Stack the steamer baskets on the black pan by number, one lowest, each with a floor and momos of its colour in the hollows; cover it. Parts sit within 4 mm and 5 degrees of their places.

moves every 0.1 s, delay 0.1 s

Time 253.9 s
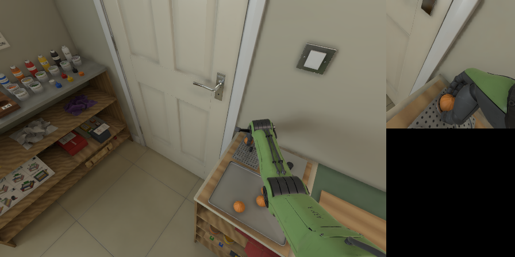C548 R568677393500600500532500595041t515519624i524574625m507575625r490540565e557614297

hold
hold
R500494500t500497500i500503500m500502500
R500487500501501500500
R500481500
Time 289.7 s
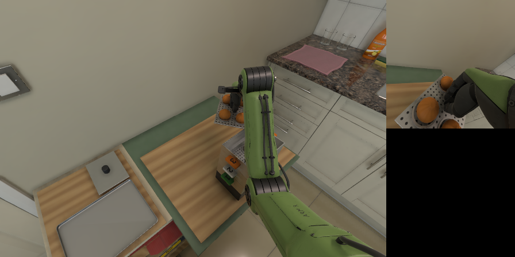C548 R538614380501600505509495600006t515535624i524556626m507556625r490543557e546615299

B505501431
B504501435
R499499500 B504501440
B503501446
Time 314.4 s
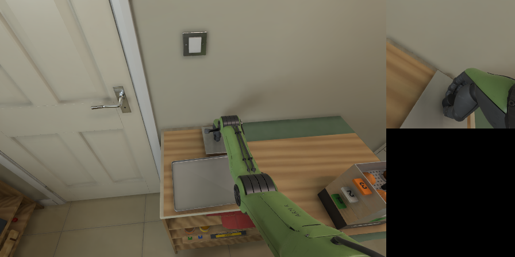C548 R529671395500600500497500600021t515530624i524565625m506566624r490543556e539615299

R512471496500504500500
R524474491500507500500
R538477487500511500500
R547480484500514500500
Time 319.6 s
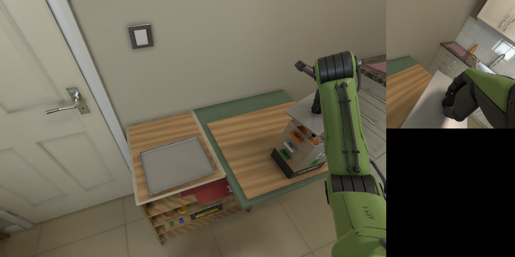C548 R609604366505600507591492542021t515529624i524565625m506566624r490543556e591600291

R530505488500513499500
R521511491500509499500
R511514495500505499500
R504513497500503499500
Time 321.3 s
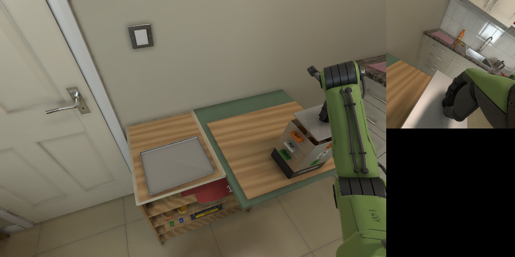C548 R616614366501600508597497525021t515529624i524565625m506566624r490543556e591601290

R499505500
R499503500
R498501498
R498500497
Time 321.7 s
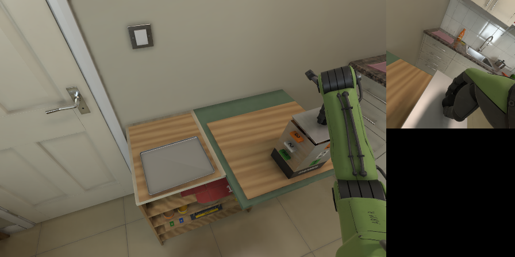C548 R616617366501600508597497525021t515529624i524565625m506566624r490543556e591602289

R498499497
R499499497
R499499498
hold
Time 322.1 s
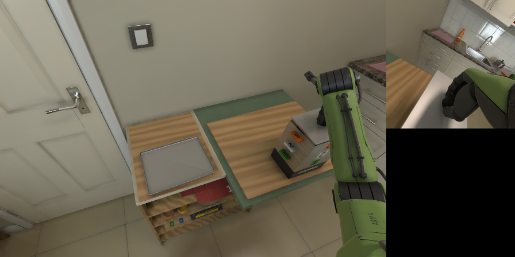C548 R615617365501600507597497525021t515529624i524565625m506566624r490543556e591603288

R500501500499500501500
R500504501497500502500
R500505502497500502500
R500505502497500502500
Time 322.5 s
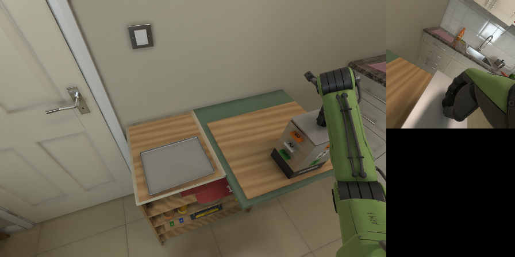C548 R615618365500600505597499524021t515529624i524565625m506566624r490543556e590602290

R500505502497500502500
R500504502497500502500
hold
R500503501t501511498m500497500
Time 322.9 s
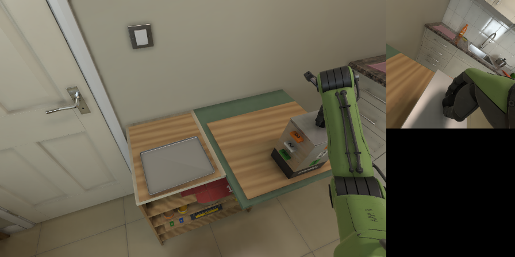C548 R615619366497600501597503525021t515529624i524564625m506565624r490543556e589601292

R500503501499500500500
hold
hold
R500497500500500500500
R500490500501500499500
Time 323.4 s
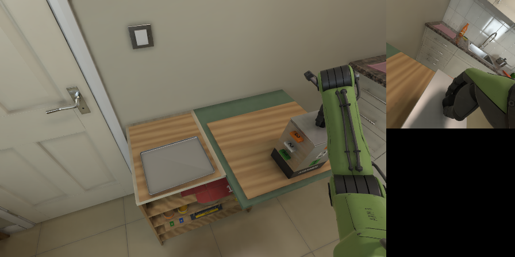C548 R615619366497600501597503525021t514529624i524564625m506566625r490543556e589601292

R500481500502500499500
R501476499503500498500
R506480495501500497500
R511488491499500496500
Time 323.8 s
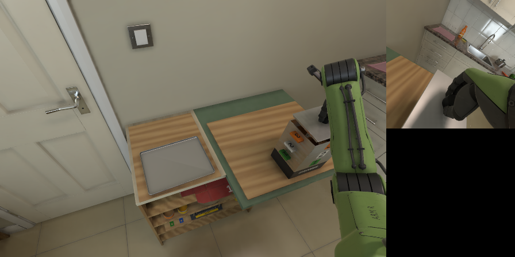C548 R616612366499600504597500525021t514529624i524565625m506566625r490543556e591599292

R514494491498500496500m500495498
R513498493498500497500
R507500495
R502500498
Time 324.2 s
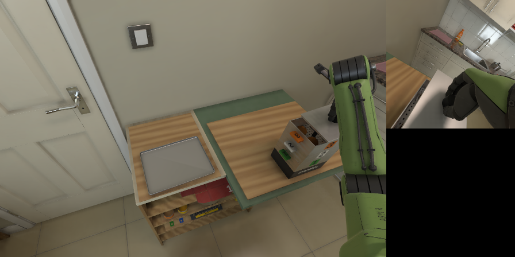C548 R621610362503600501597497525021t514529625i524565625m506566625r490543556e594598290

hold
hold
R500499499500500500500 B498500504
B492500515
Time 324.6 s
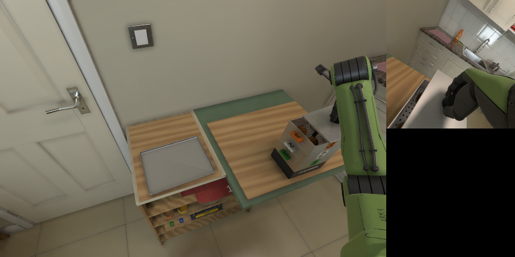C548 R621610362504600501597496525021t514529625i524565625m506566625r490543556e594598290

R499499499 B487500525
B487500526
hold
hold
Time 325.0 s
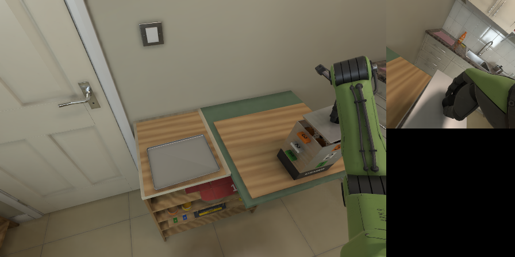C548 R621610362504600501597496525021t514529625i524565625m506566625r490543556e594598291

hold
hold
hold
hold
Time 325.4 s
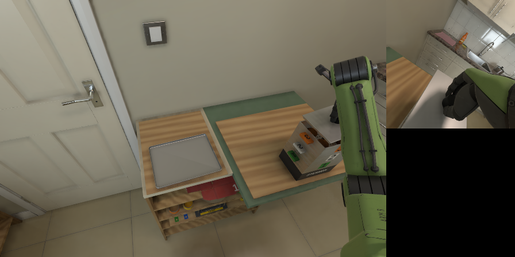C548 R621610362504600501597496525021t514529625i524565625m506566625r490543556e594598289

hold
hold
hold
R503499498500501500500
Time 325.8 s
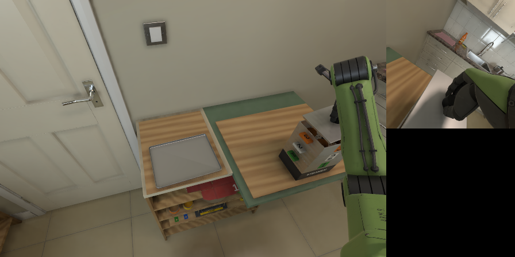C548 R621610362504600501597496525021t514529625i524565625m506566625r490543556e594598290

R507499496500502499500
R513499494499503499500t502511497i498494499
R517500493499504498500
R516499494499504498500
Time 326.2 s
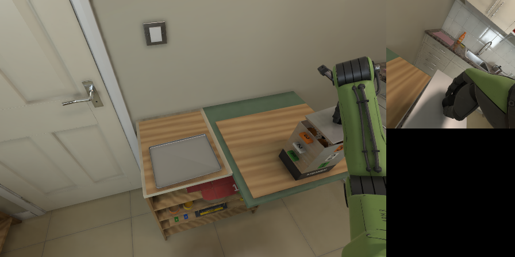C548 R625610361505600500598496521021t515529625i523565625m506566625r490543556e596596289

R511499495
hold
R501499499500501500500
hold
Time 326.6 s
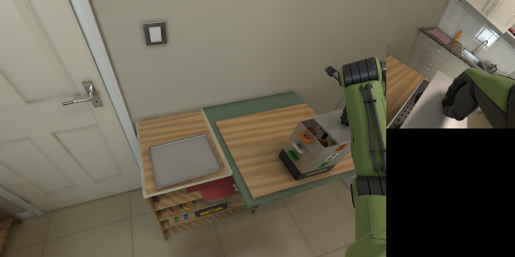C548 R629610359506600499598494518021t515529624i523565626m506566625r490543556e597596288

hold
R494501503498499503500
R489503507496499506500
R486504509495498508500
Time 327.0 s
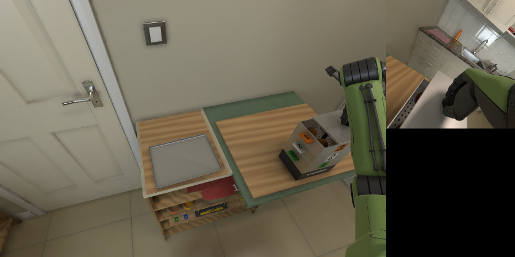C548 R627611360502600496598499519021t515529624i523565626m506566625r490543556e595595291

R486504509495498507500
R490505505497499505500
R496507502
R500509500500500500500
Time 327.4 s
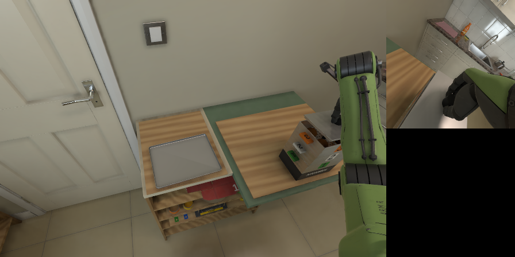C548 R623613363494599491598507520021t515529624i523565626m506566625r490543556e592594295

R500509500
R499506500
R500503500
R500501501
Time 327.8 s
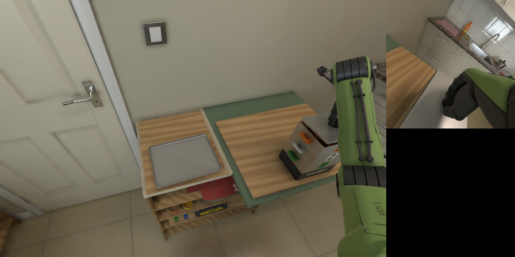C548 R623616363495599491598507520021t515529624i523565626m506566625r490543556e591596294

R501500502
R501499502
R501499502t500510497i500494498
R501499502500500500500
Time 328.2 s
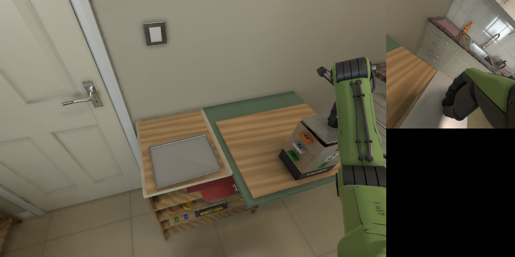C548 R624616363494599492598507521021t515529624i523565626m506566625r490543556e591595294

hold
R499501500501500499500
R499503500502500498500
R498505499503500497500
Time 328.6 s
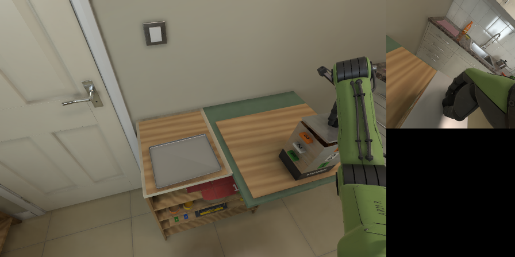C548 R624617364495600493598507521021t514529624i524565625m506566625r490543556e591596294

R498505499503500497500
R498505499503500497500
R499504499503500497500
R499502499
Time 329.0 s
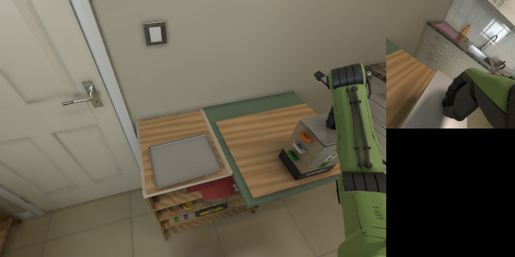C548 R623619363499600497598502521021t514529624i524565625m506566625r490543556e592599291

hold
hold
R500500500t500505499i499497499m500498499
Rt499500500i500499500m500499500
Rt500499500i500501500m500501500
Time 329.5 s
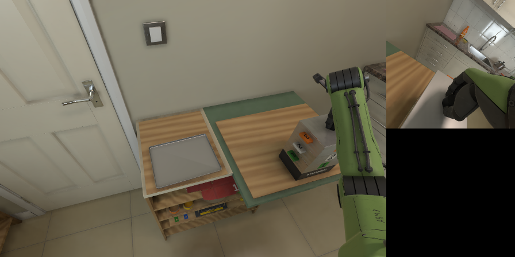C548 R624620363500600498598500521023t514528625i524565625m506566625r490543556e592599290

Rt500498500i500503500m500503500
Rt500497500i500504500m500504500
Rt500496500i500504500m500504500
Rm500501500r500499503
Rt501498500r500499505
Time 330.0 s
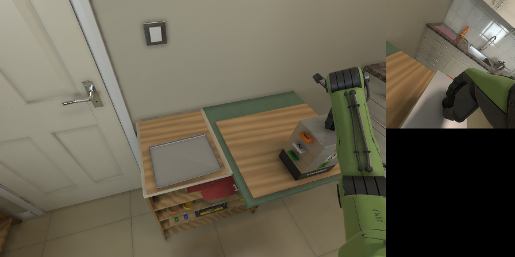C548 R624620363500600498598500521031t514524625i524570625m506571625r490543556e592599290

Rm500500501r500499505
Rm500501500r500499505
R499497500r500499505
R499491500r500499504
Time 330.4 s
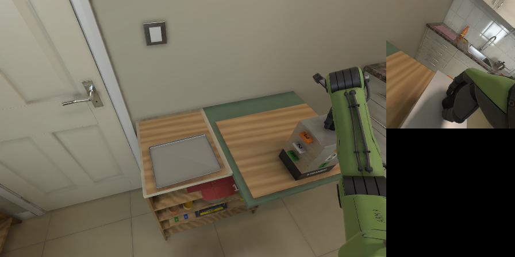C548 R623619363500600498598501521032t515523625i524570625m506571625r490541564e592599290

R500486500
R500484500501500500500
R502482497501501500500t500498500i500502500m500502500
R505478492500503499500
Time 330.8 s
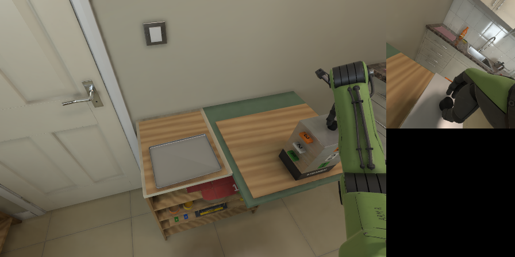C548 R624613363500600499598500520033t515523625i524571625m506572625r490540566e593597291

R510476484499503496500t500492500i500508500m500507500
R516477476498502492500t500489500i500510500m500510500
R519480471497500489500t500493500i500506500m500506500
R518483472497498487500t500489500i500510500m500510500
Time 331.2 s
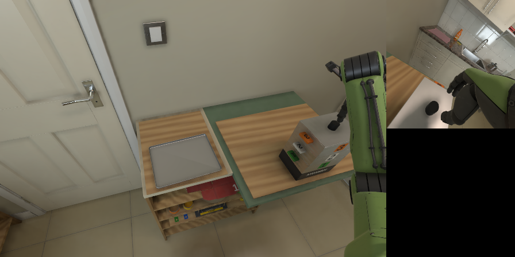C548 R630604354510599497598491518052t515513625i524580625m506581625r490540566e600594286

R513488479498497488500t500495500i500505500m500505500
R508492486498497491500t500492500i500508500m500508500
R505495492i500505500
R502498497499500498500
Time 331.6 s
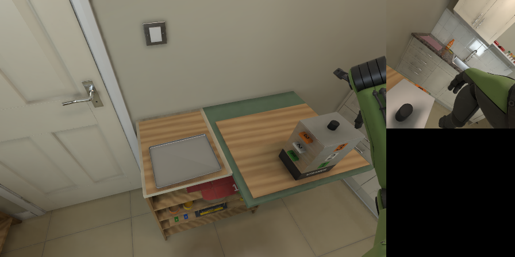C548 R634600348523597495595479522068t515506625i524588626m507588625r490540566e606593279

hold
hold
hold
hold
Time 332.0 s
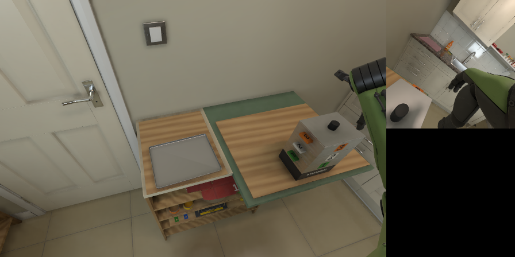C548 R635600347524597494595478522072t515503625i524590626m507590625r490540566e606593279

hold
hold
hold
hold
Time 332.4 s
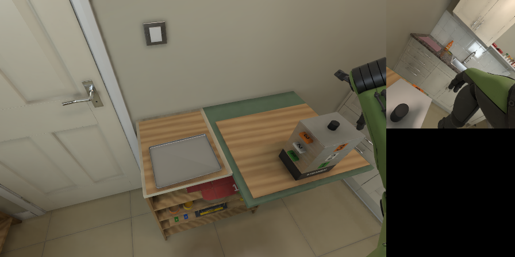C548 R635600347524597494595478522072t515503625i524590626m507590625r490540566e606593279

hold
hold
hold
hold
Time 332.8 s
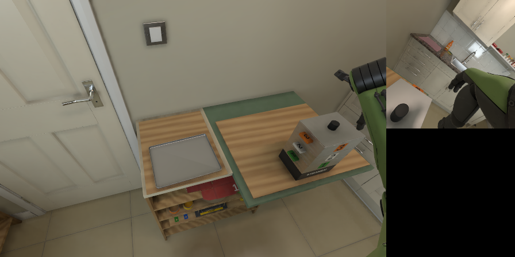C548 R635600347524597494595478522072t515503625i524590626m507590625r490540566e606593279

done
